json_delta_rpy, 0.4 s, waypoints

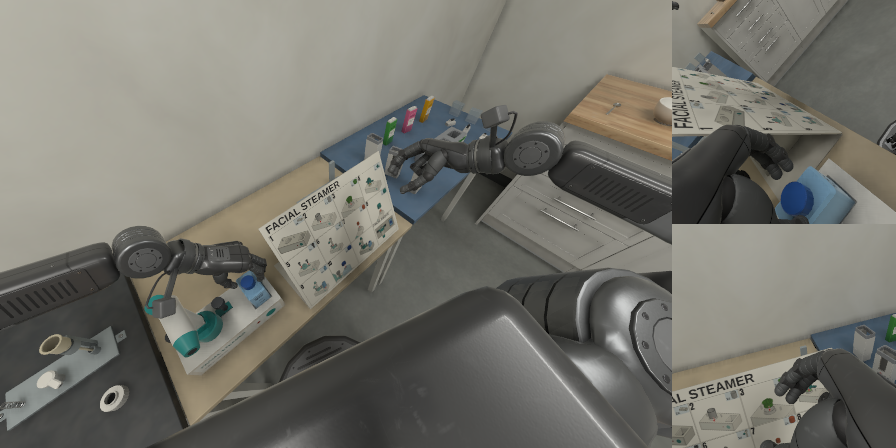R 344 -305 345, 12 70 -71, 98 -17 0, 44, tips 15 17 125, 24 76 126, 7 76 125, -10 40 66, -21 39 59. L 334 91 166, -1 0 -100, -1 100 0, 45, tips 16 -17 124, 24 -77 125, 7 -77 126, -10 -41 62, -22 -39 57. Base. Head -23 54. Camera 59 -30 690, 53 -23 -81, -39 -92 0

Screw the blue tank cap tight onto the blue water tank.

{"right": {"thumb": {"thumb_x": 0.5, "thumb_y": -0.1, "thumb_z": -0.2}, "index": {"index_x": 0.6, "index_y": 0.5, "index_z": 0.0}, "middle": {"middle_x": -0.7, "middle_y": 0.7, "middle_z": 0.1}, "ring": {"ring_x": 0.0, "ring_y": 0.1, "ring_z": 0.2}, "little": {"little_x": 0.4, "little_y": 0.0, "little_z": -0.4}}, "left": {"position": {"x": -10.4, "y": -0.2, "z": 86.8}, "rotation": {"roll": -0.2, "pitch": 7.7, "yaw": -0.1}, "thumb": {"thumb_x": 0.0, "thumb_y": -0.3, "thumb_z": 0.0}, "index": {"index_x": -0.2, "index_y": -0.4, "index_z": 0.0}, "middle": {"middle_x": 0.0, "middle_y": -0.4, "middle_z": 0.0}, "ring": {"ring_x": 0.0, "ring_y": 1.3, "ring_z": 4.1}, "little": {"little_x": 0.0, "little_y": 0.0, "little_z": 2.0}}, "head": {"pan": 0.0, "tilt": -0.1}}
